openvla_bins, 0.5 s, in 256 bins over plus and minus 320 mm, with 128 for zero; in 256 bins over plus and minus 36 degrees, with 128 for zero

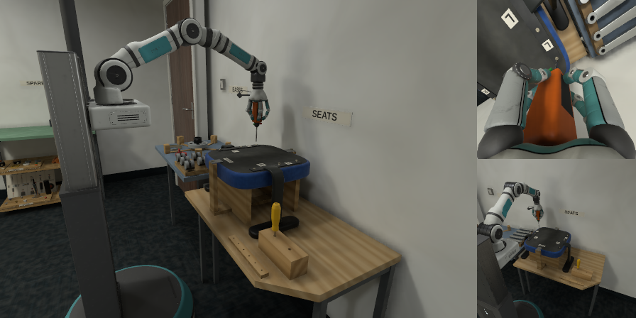R 102 -224 1409, 0 96 28, 86 -14 48, 40, tips 0 -28 145, 24 -3 144, 5 23 144, -25 19 146, -27 -11 146. Base. Camera 608, 1 -96 -30

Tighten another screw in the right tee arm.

132 123 121 124 162 139 40 128 128 128 128 129 128 128 128 128 127 128 128 128 127 128 128 128 128
